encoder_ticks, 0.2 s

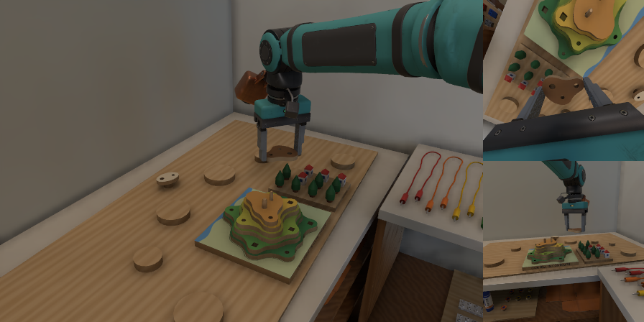R joints 8 14 90 0 76 7, 786 -102 90, 0 0 -100, 25 97 0, 74. Camera 184 407 503, 73 -49 -49, -56 -83 -1
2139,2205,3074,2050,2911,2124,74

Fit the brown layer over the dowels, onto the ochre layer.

2109,2171,3119,2050,2901,2439,64
